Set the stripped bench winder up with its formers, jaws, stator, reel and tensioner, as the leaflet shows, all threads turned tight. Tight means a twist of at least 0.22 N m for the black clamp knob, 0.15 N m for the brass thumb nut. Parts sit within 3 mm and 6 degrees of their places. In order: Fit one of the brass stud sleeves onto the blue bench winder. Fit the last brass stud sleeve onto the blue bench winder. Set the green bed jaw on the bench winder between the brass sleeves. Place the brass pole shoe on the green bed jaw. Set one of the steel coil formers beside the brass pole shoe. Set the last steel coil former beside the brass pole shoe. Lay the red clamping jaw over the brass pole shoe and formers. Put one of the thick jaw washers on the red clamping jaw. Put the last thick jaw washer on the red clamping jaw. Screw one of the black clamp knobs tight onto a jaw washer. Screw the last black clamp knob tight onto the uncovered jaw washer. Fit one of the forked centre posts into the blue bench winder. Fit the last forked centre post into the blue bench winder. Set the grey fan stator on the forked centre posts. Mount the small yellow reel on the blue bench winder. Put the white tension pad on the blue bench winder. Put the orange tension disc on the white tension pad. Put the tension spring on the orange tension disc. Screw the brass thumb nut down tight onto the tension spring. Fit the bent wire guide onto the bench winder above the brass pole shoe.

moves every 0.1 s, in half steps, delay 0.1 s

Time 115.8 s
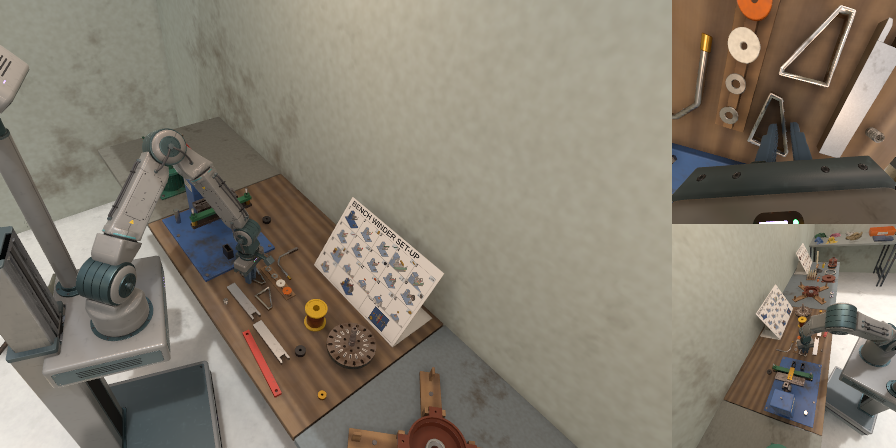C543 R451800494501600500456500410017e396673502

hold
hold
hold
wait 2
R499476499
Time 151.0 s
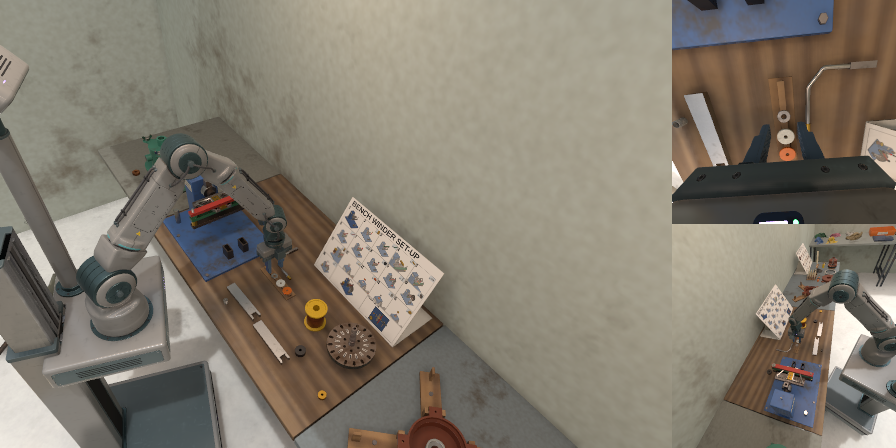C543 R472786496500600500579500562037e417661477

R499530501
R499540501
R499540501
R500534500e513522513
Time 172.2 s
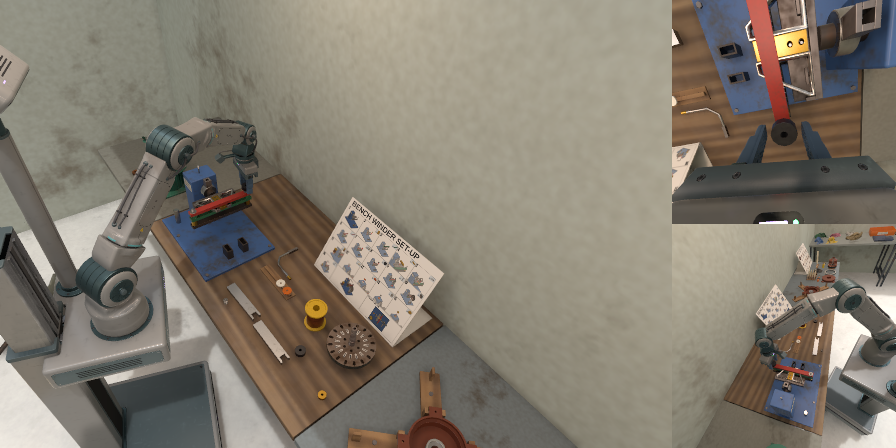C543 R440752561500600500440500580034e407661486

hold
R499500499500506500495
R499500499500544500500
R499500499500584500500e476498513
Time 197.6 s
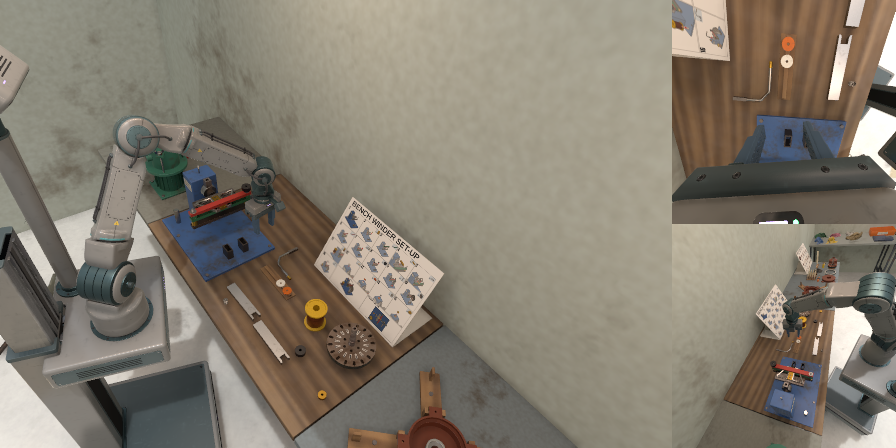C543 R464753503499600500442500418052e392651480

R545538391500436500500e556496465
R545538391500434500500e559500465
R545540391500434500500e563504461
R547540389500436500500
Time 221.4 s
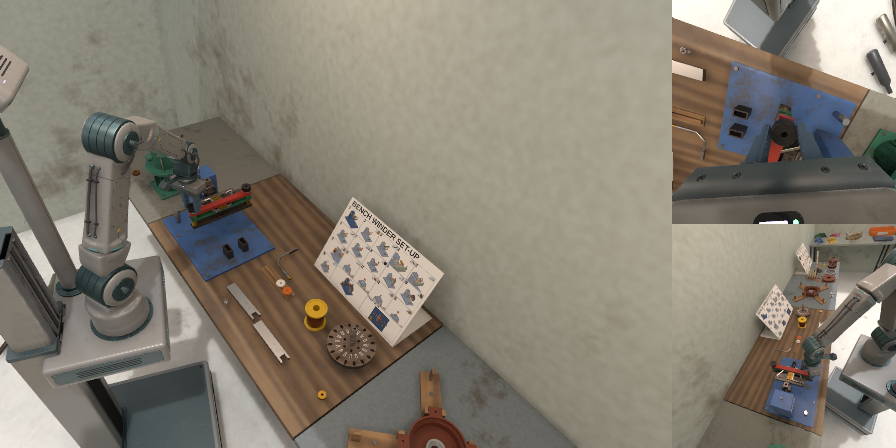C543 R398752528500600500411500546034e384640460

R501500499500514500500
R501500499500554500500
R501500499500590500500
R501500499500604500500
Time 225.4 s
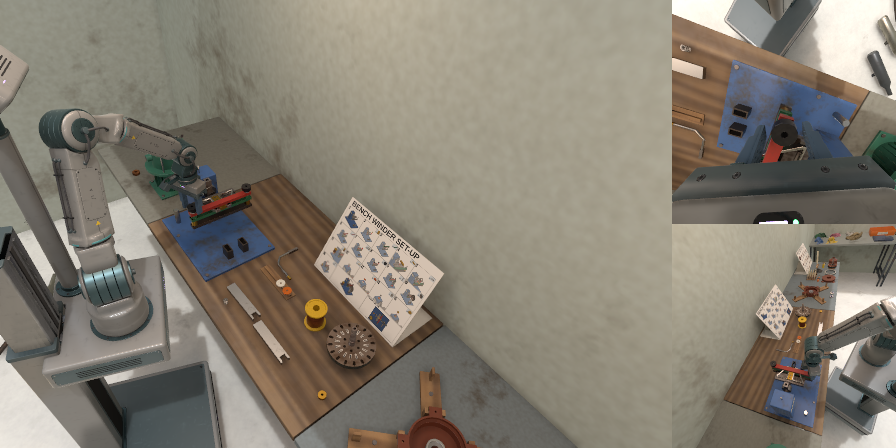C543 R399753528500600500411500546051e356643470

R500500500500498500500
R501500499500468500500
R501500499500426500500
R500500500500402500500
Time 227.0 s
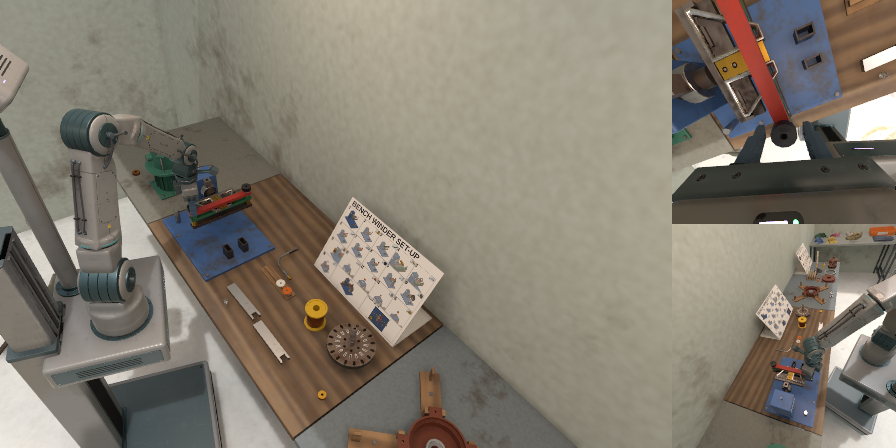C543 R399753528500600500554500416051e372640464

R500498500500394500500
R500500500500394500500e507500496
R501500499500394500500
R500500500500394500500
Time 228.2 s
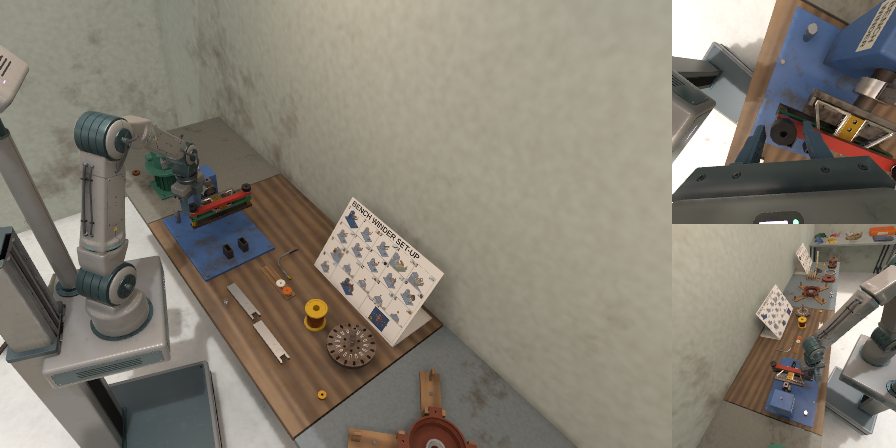C543 R399753528500600500531500595051e380640461

R499500499500394500500
R500500500500394500500
R500500500500394500500
R500500500500394500500
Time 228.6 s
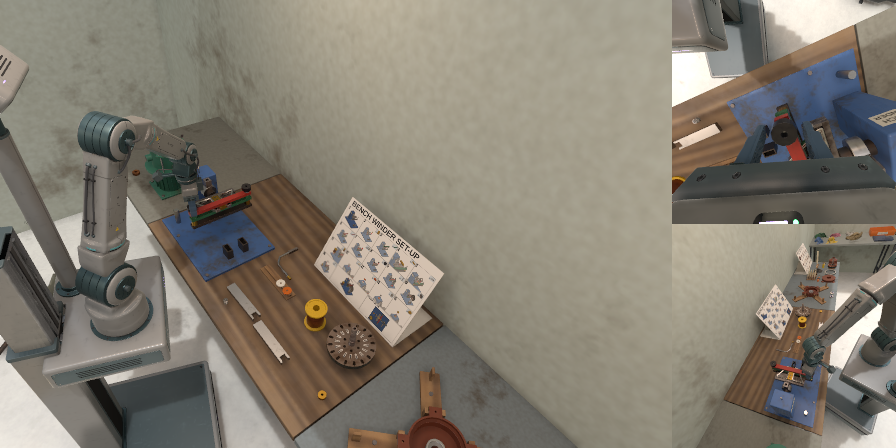C543 R399753528500600500455500589051e382640461

R500500500500394500479
R501500499500424500500
R500500500500466500500
hold
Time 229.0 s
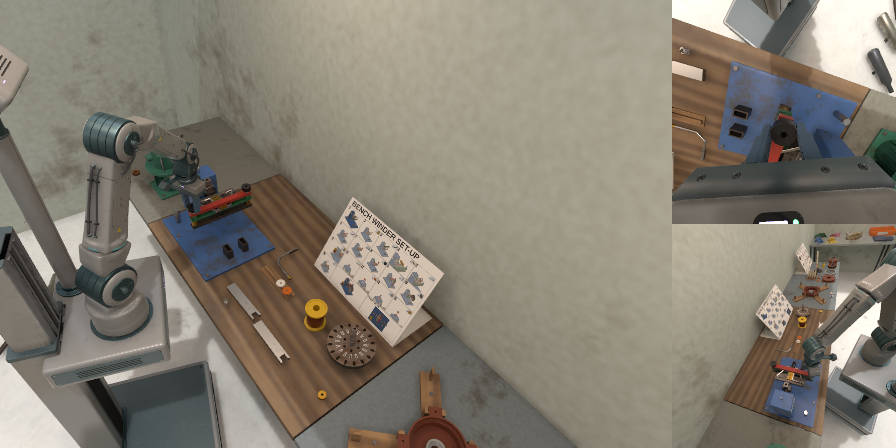C543 R399753528500600500411500546033e385640460

R501500499500502500500
R501500499500534500500
R501500499500576500500
R501500499500602500500e482500504
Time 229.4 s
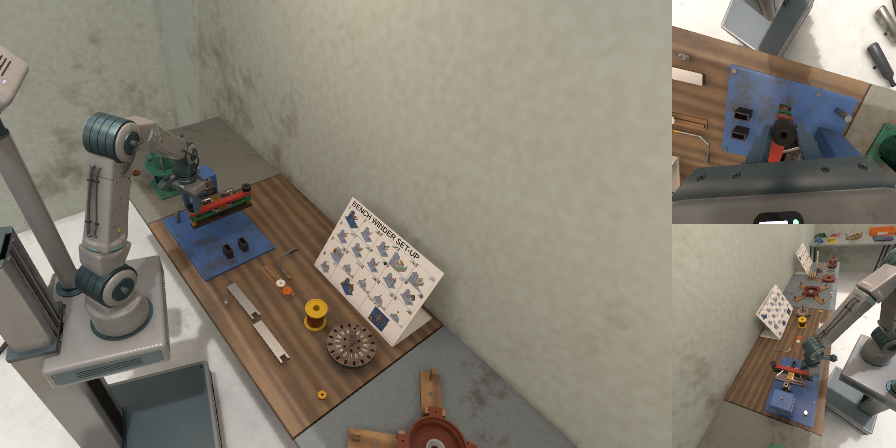C543 R399753528500600500419500559033e385640460

R501500499500610500500
R501500499500612500500
R501500499500612500500
R501500499500610500500
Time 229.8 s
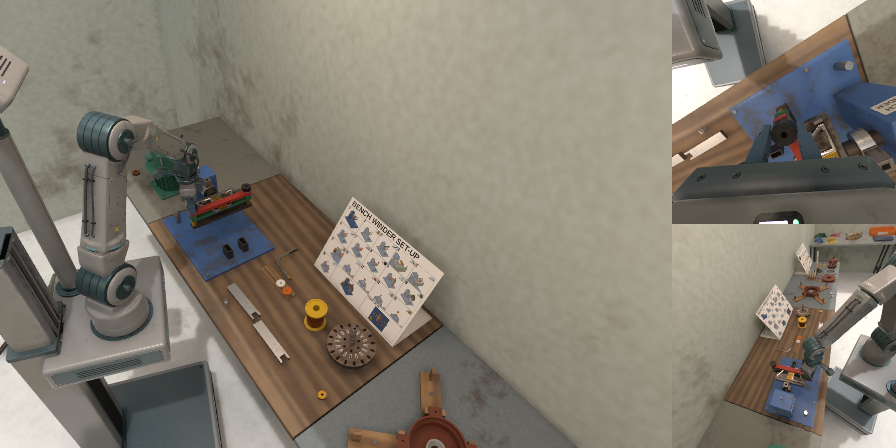C543 R399753528500600500487500599033e381640461

R501500499500610500500
R501500499500610500500
R500500500500610500500
R501500501500610500500e483500506
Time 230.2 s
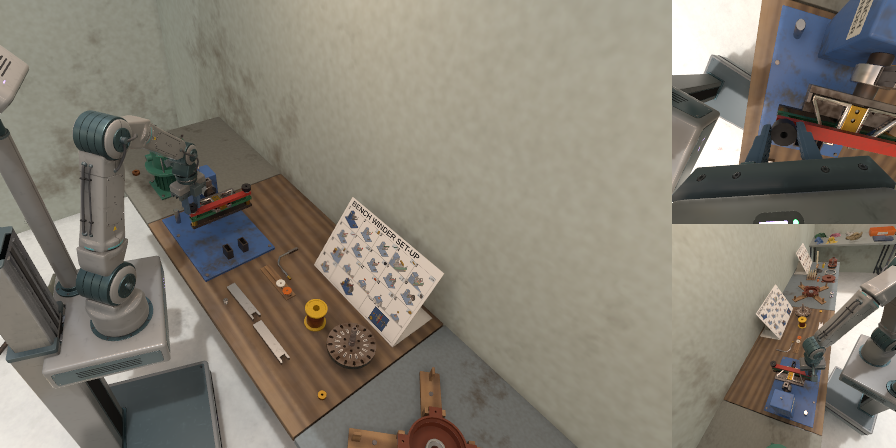C543 R399753528500600500562500578033e379640462

R501500501500610500500
R503500500500612500500
R503500500500612500500
R503500500500610500500
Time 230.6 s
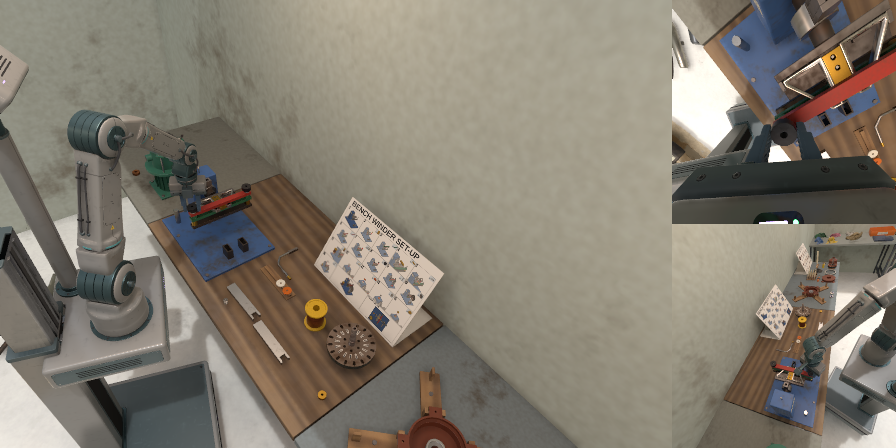C543 R398753528500600500600500508033e376640463

R503500500500610500500
R503500500500610500500
R503500500500610500500e480502509
R503500500500610500500
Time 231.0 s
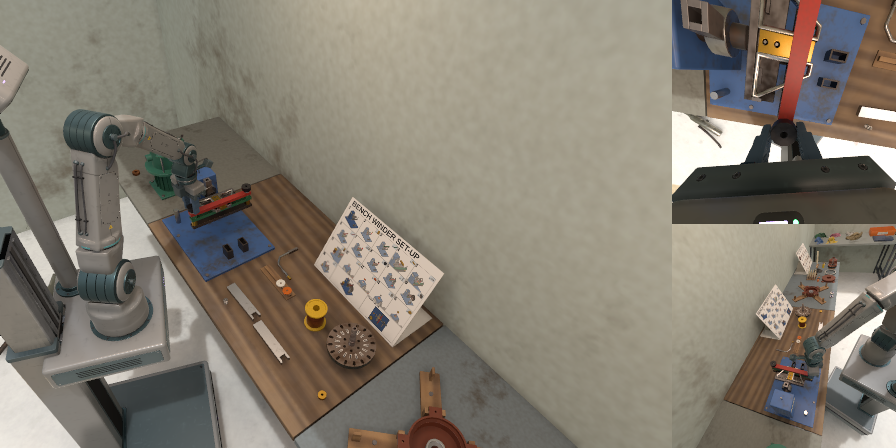C543 R398753528500600500575500433033e374640463

R503500500500612500500
R503500500500612500500
R504500499500610500500
R504500499499610499500
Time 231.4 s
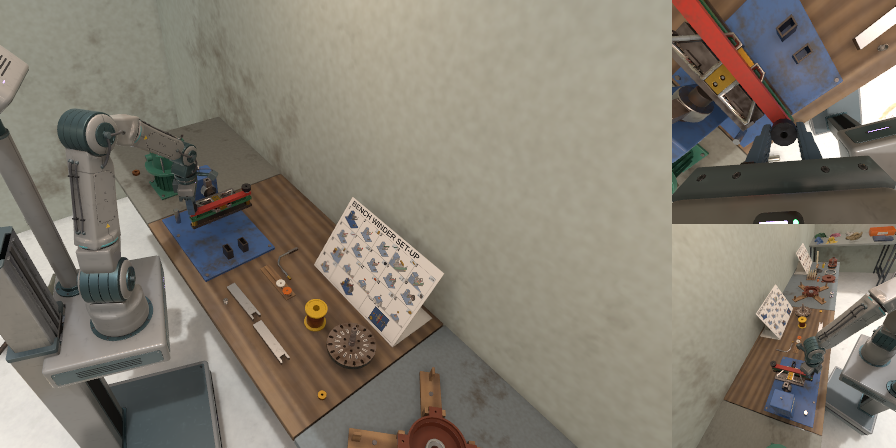C543 R398753528500600500503500400033e370640465

R504500499499610499500
R504500499500610500500
R504500499500610500500e473506510
R504500499499610499500
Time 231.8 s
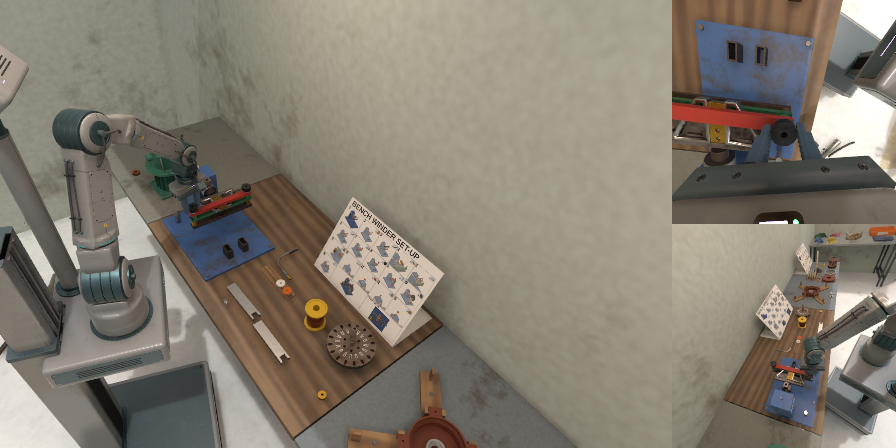C543 R398753528500600500430500429033e367641466

R504500499499612499500
R504500499499612499500
R504500499500608500500
R504500499500578500500
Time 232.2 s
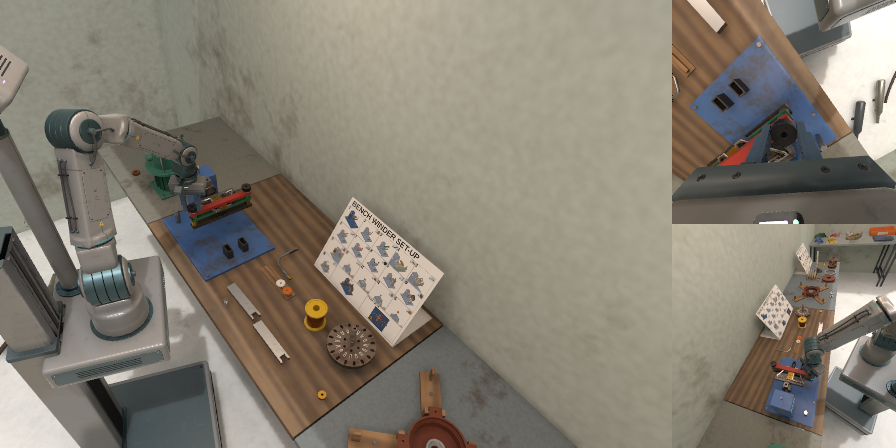C543 R398753528500600500400500503033e361642468

R503500497500536500500
hold
hold
R503500497499498499518
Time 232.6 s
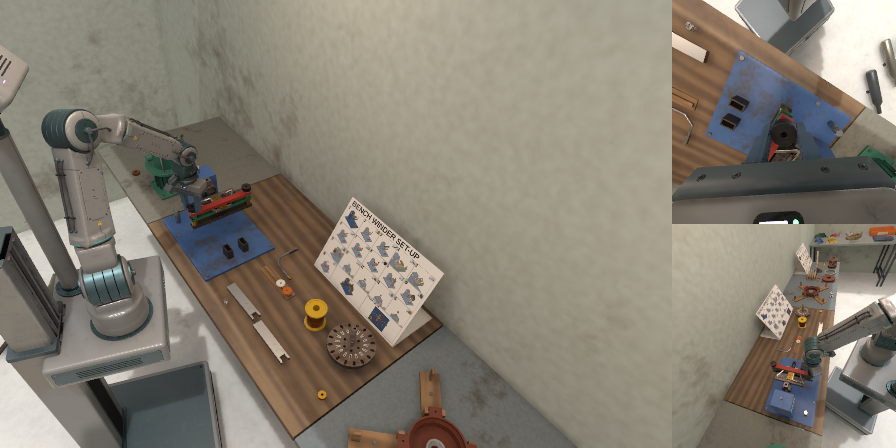C543 R398753528500600500404500528033e358643469

hold
hold
R500500500
R499500501500498500500
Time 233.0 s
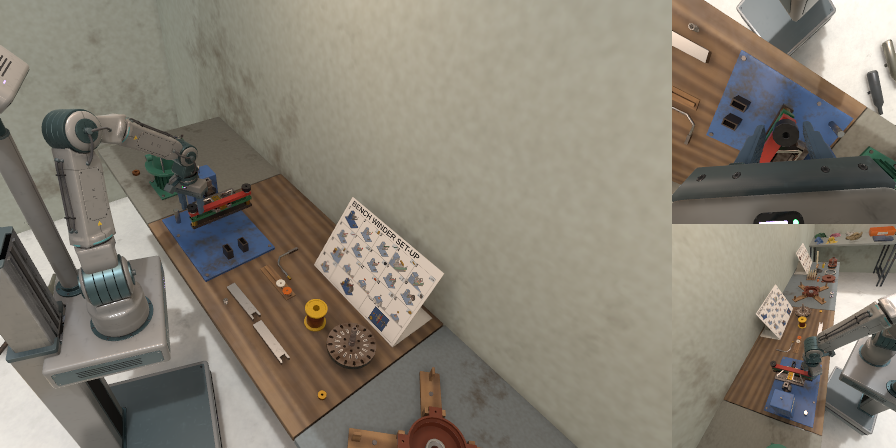C543 R399753528500600500404500528051e358643469

R500500500500468500500
R500500500500426500500
R500500500501402501500
R500500500501394501500
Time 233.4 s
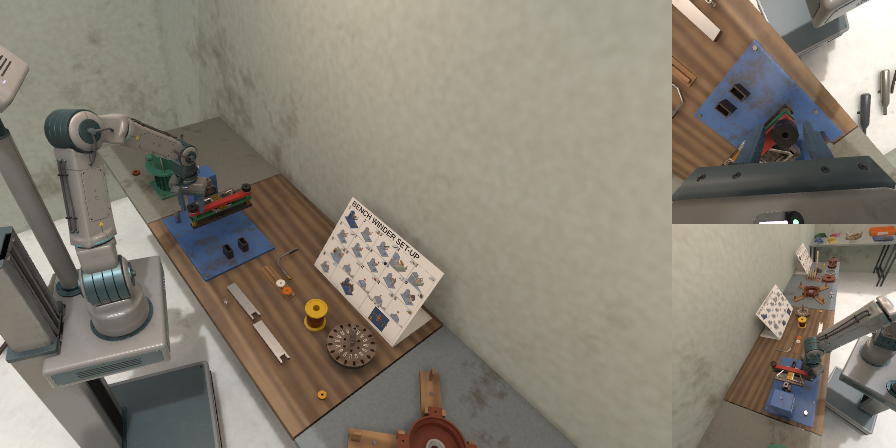C543 R399753528500600500400500493051e360642468

R500500500500394500500
R500498500500394500500
R500498500500394500500e514498494
R501500499500394500477
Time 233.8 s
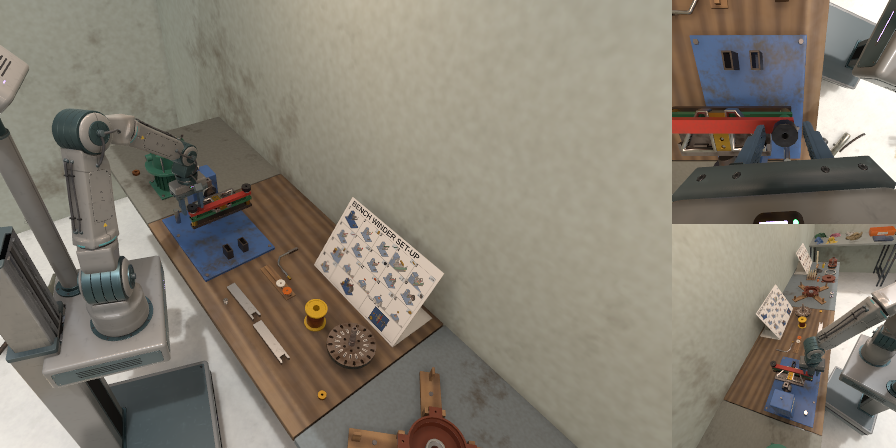C543 R399753528500600500434500425051e366641466

R499500499500424500500
R500500500500466500500
R500500500
R500500500500502500500
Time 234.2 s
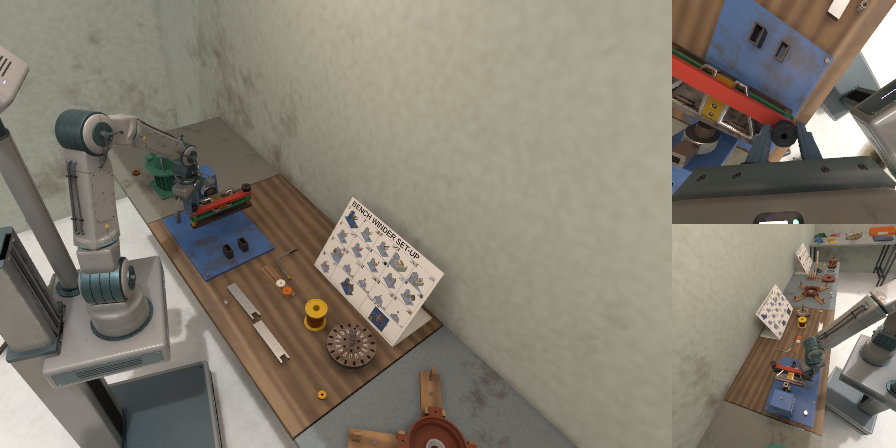C543 R399753528500600500473500404033e368641465

R500500500500530500493
R500500500500566500504
R500500500500588500500
R500500500500594500500
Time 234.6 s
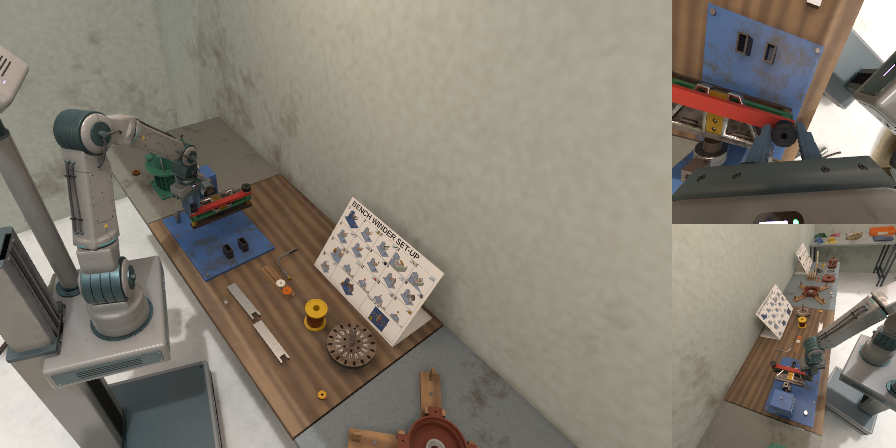C543 R399753528500600500445500417033e367641466

R501500501500594500500
R501500501500594500500
R501500501500568500500e480504509
R501500501500532500500
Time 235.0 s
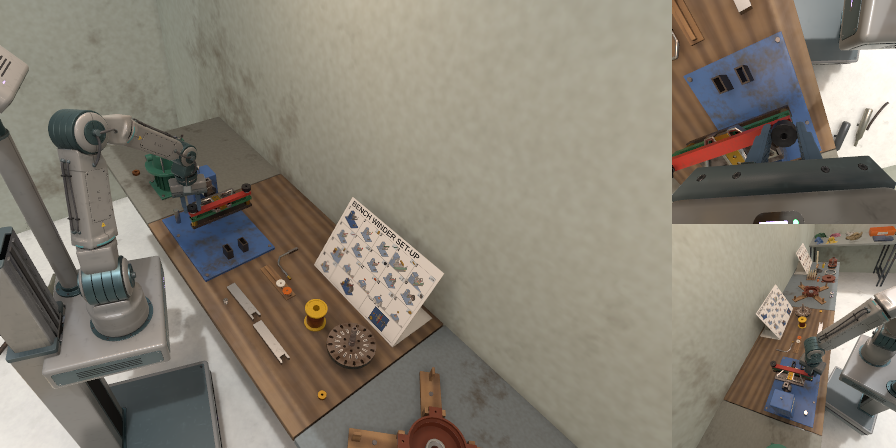C543 R398753528500600500405500468033e364642467

hold
hold
R501500501500522500500
R501500501500538500500
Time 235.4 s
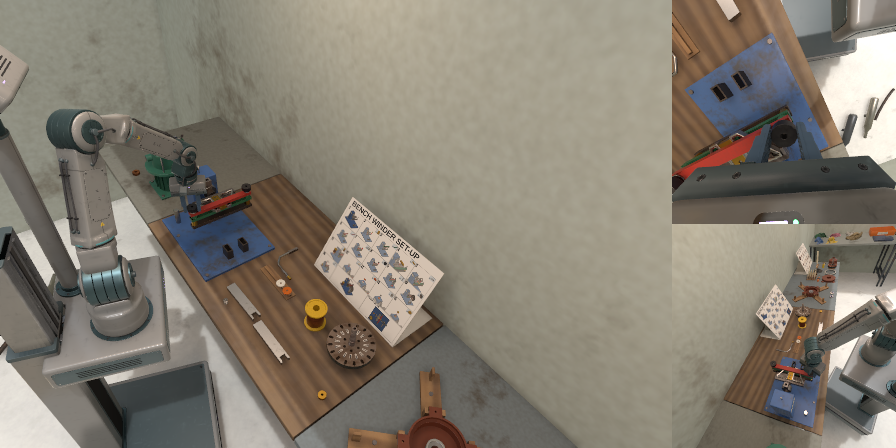C543 R398753528500600500403500476034e362642468

R503500500500530500500
hold
R503500500
hold
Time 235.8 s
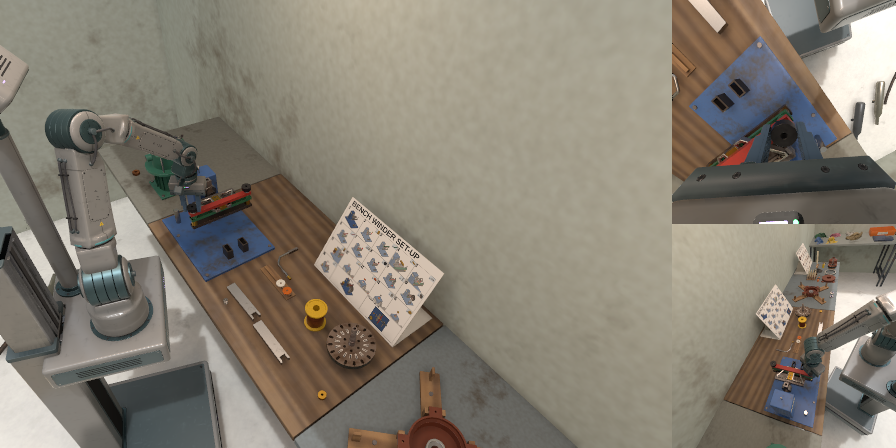C543 R398753528500600500400500492034e361642468

R503500500500502500514
hold
hold
R500500500
R500494500
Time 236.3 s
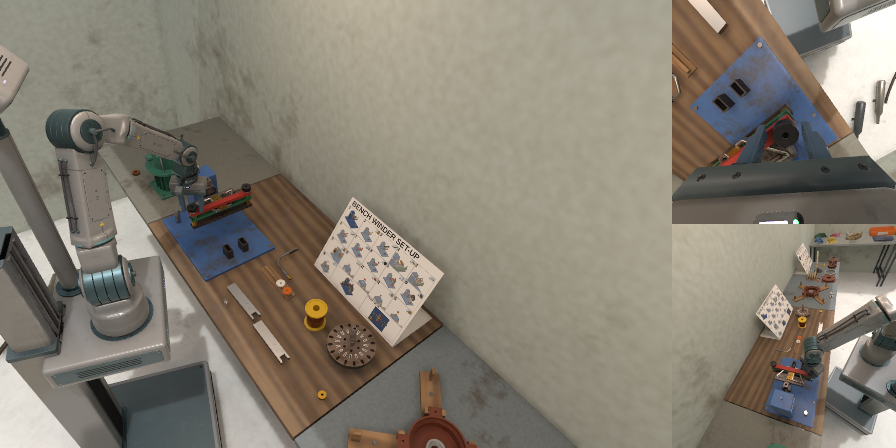C543 R399753528500600500400500493048e361642468

R500472500501500499500
R500446500503498500500
R500422497507494501503
R507416493510492501500
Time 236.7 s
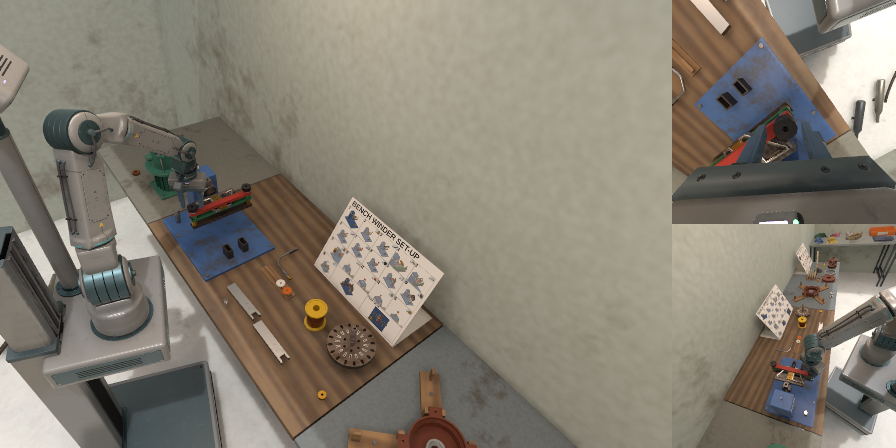C543 R399747528500600501400500492048e362640464

R522438474513492501500
R540470453514490503500
R560504433517486503500
R571528419521484504500
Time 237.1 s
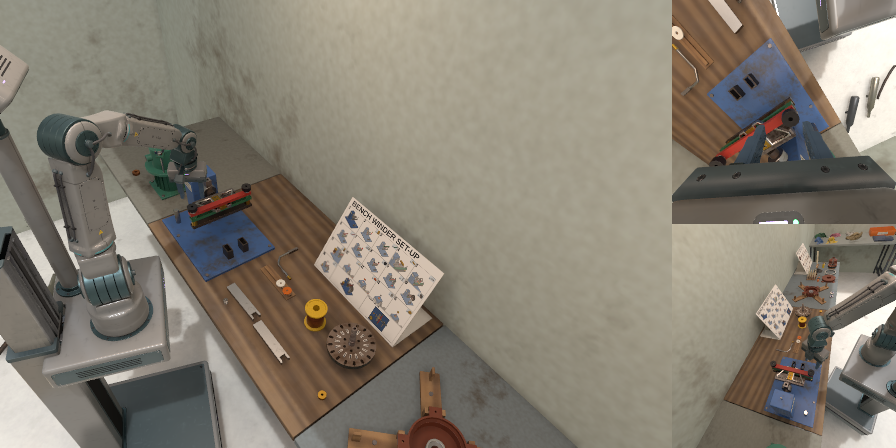C543 R403734523498600510401500486051e369635448

R574538413524482504500
R571538416526482505500
R563536424523482505500
R557532433520482505500
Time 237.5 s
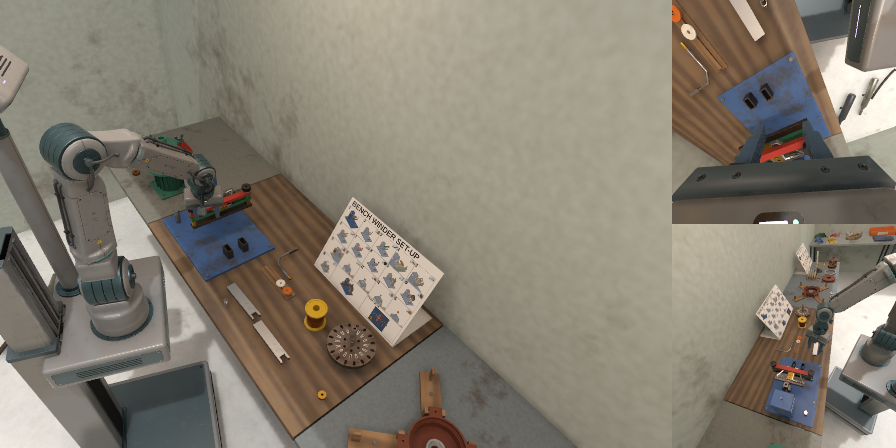C543 R419741506492596526404500473051e376634436

R554530436518482507500e505508566
R556530434520484508500e518516596
R556532434520482508500e542528611
R559532431520482508500e576540602
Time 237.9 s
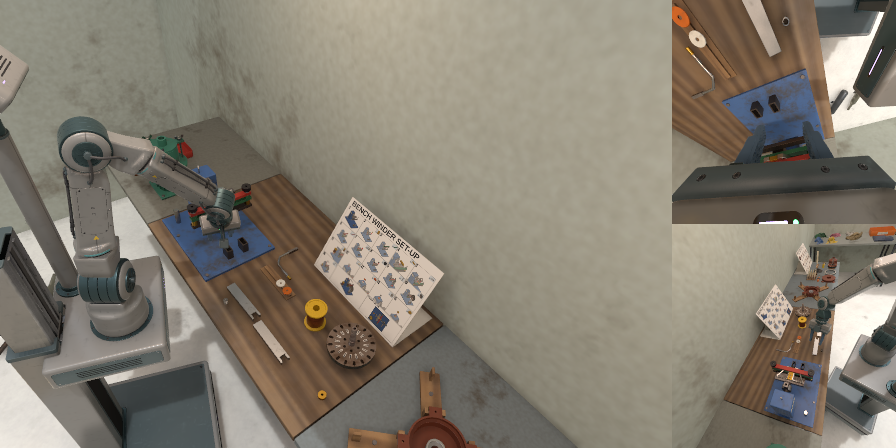C543 R430748491483591539407499462051e378636448

R561536429521482510500e608552586
R560542424521482510500e632562565
R554560430520482511500
R540586447520482511500
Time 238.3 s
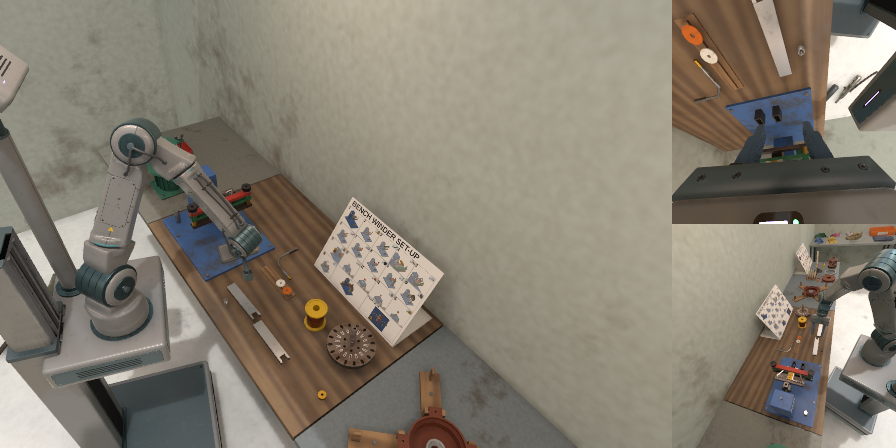C543 R443756476471582549413500450051e400646467

R525606466519484513500
R510608484517486511500e616604513
R500596494511490508500e585592513
R497574500507492504500
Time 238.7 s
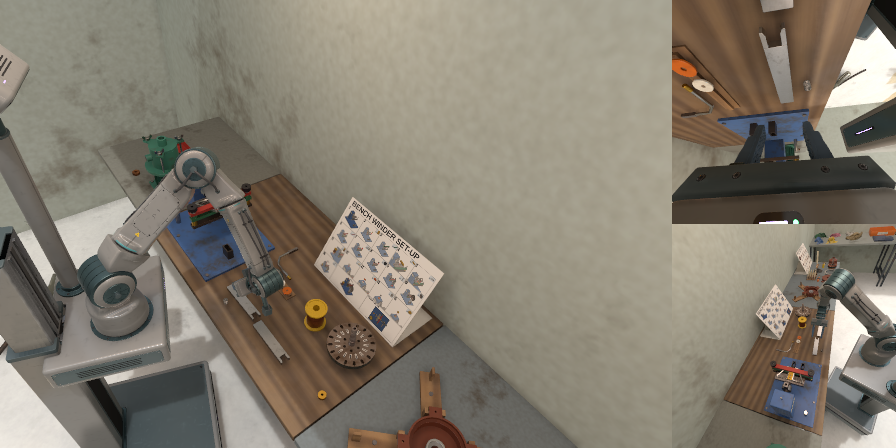C543 R449776468458571556420500440051e429667472

R497546500504496501500
R499520499
R500504500500500500500
hold
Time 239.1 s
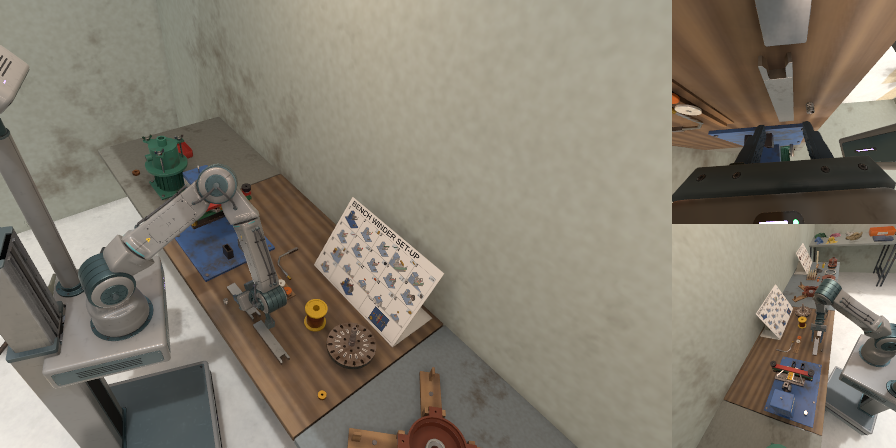C543 R449787468454568557422500437051e438677473

R500500500
R500506500
R499520501500498500500
R497532503500496500500
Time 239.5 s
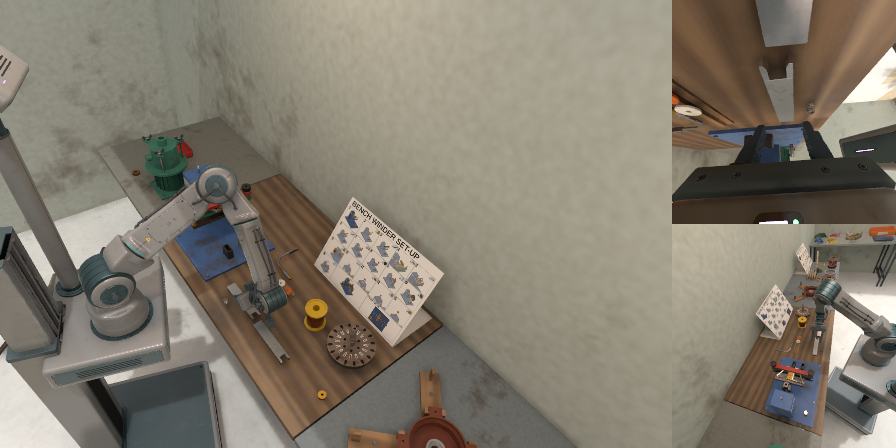C543 R449788469454568557422500437051e439679473

R496536501
R496536501500498500500
R499530501
R500522500
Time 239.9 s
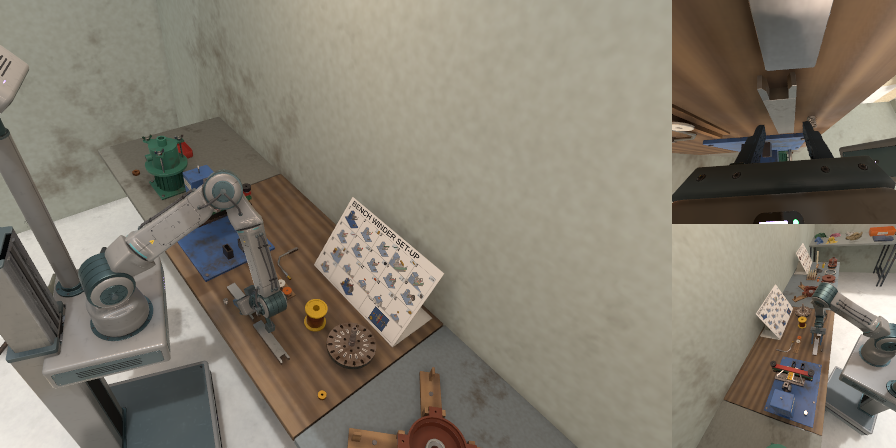C543 R448795469453568556424500435051e441683474

R501512499e504514507
R500506500
hold
hold
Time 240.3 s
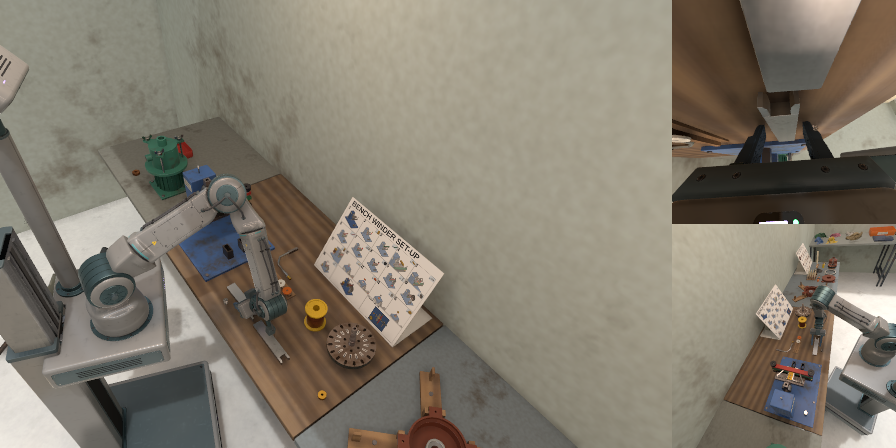C543 R448798469452568556424500435051e443687475

R500500497500500500460
R501500499500500500460
R500500500500500500464
hold
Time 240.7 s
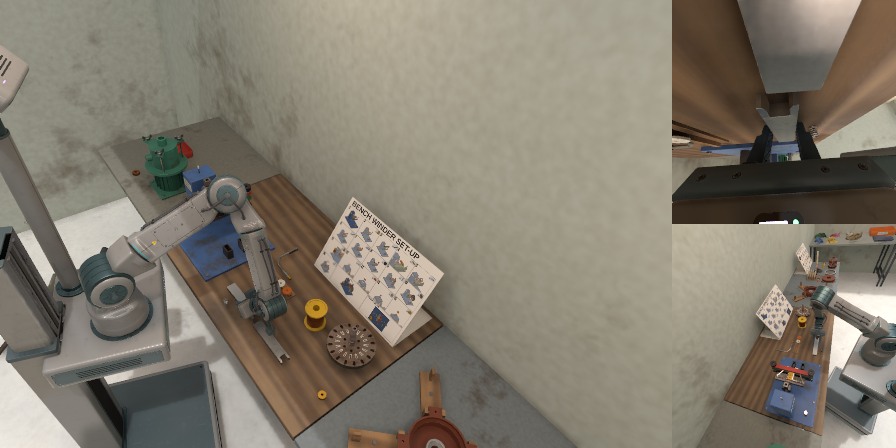C543 R448798469452568556424500435031e443687474

hold
hold
R499478499496488496500
R497454500491474492500
R493440513488456483500
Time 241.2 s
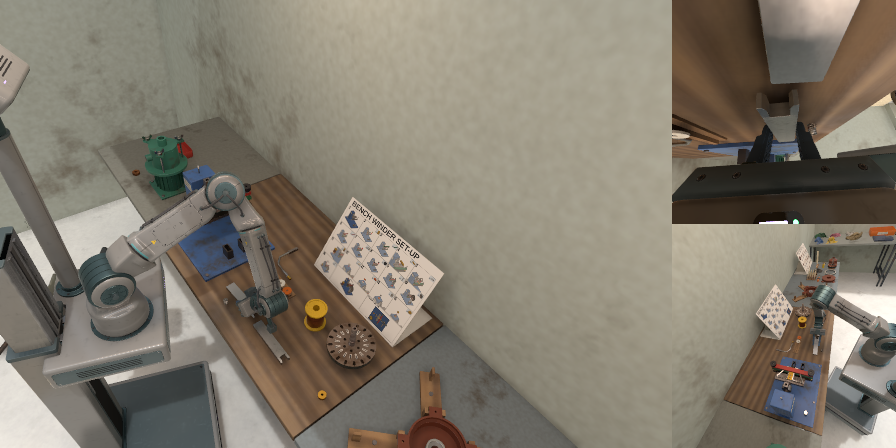C543 R448795469451570552428500431031e441685475

R489438526484440476500
R489440534486432469500e390434552
R491444538487430465500
R493448541493430462500
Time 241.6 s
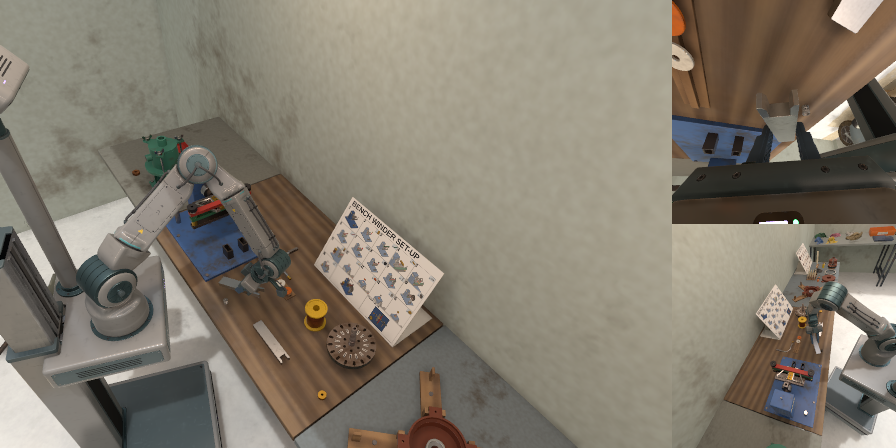C543 R446783474450584521464502407031e423671484

R496448547495430459500
R498450554501434456500
R498452562508438452500
R498454574515440450500e402440457
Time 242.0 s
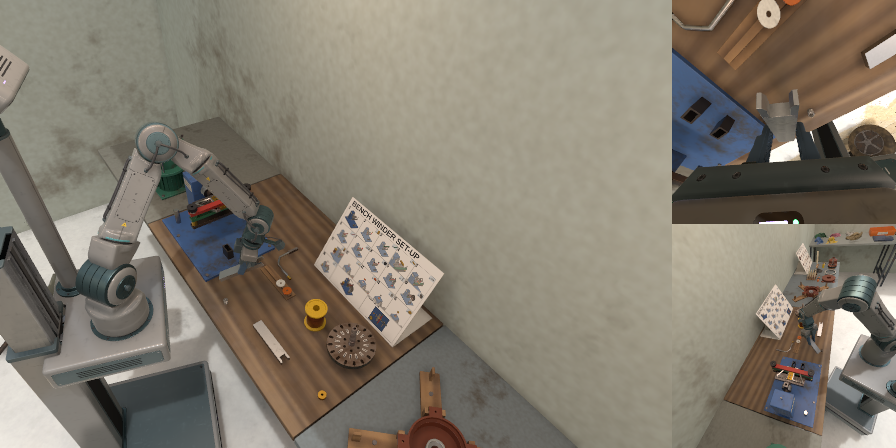C543 R445772485474597500515504401031e399657485

R498454588521444447500e415446447
R496458608528454446500e431452439
R491464620535462444500e453462440
R487474627538476447500
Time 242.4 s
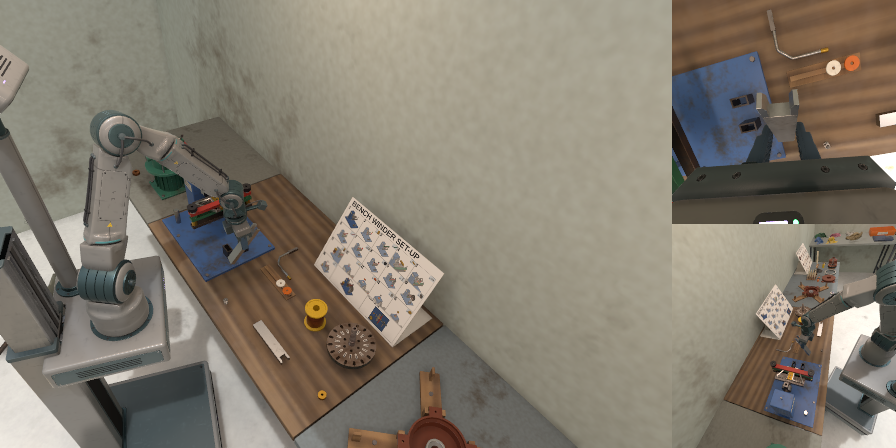C543 R444762509516597518556506417031e378644471

R486486623535488456500
R490502591525496469500
R496514550515502481500
R499516518508502491500
